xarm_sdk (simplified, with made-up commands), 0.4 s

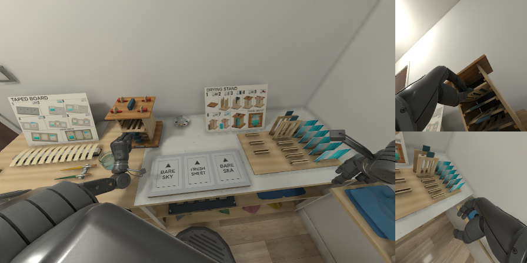R 415 -310 265, 0 0 -100, 83 -56 0, 34, tips 15 22 125, 23 71 125, 6 71 126, -10 40 66, -21 39 60. L 352 541 155, 87 46 -16, -14 -9 -99, 0, tips 16 -37 124, 23 -52 125, 9 -52 124, -10 -43 56, -21 -39 54. Base. Head 23 46. Camera 64 32 667, 64 27 -72, 39 -92 0
right.set_servo_cartesian([415.3, -310.4, 265.4, 179.9, -0.2, 56.1])
right.set_gripper_position(300)
right.move_thumb(14.5, 22.3, 124.5)
right.move_index(23.5, 71.2, 125.4)
right.move_middle(6.1, 71.2, 125.6)
right.move_ring(-10.1, 40.1, 65.8)
right.move_little(-21.1, 38.8, 59.8)
left.set_servo_cartesian([351.8, 541.0, 154.7, -99.3, -1.1, -62.3])
left.set_gripper_position(0)
left.move_thumb(16.4, -37.5, 124.3)
left.move_index(23.1, -51.6, 125.1)
left.move_middle(8.7, -52.0, 124.1)
left.move_ring(-9.9, -43.2, 56.4)
left.move_little(-20.9, -38.7, 53.6)
base.move(0.0, 0.0, 0.0)
head.move(23.0, 45.8)

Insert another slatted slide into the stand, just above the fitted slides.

right.set_servo_cartesian([415.6, -310.4, 265.3, 179.9, -0.2, 56.1])
right.set_gripper_position(303)
right.move_thumb(14.6, 22.3, 124.6)
right.move_index(23.4, 71.1, 125.4)
right.move_middle(5.6, 71.6, 125.6)
right.move_ring(-10.1, 40.2, 65.5)
right.move_little(-20.9, 39.2, 59.7)
left.set_servo_cartesian([383.8, 557.1, 143.5, -100.8, -0.9, -62.3])
left.move_thumb(21.2, -61.7, 114.2)
left.move_index(19.9, -37.9, 118.7)
left.move_middle(5.3, -41.1, 118.0)
left.move_ring(-10.2, -42.5, 55.9)
left.move_little(-20.4, -38.7, 54.0)
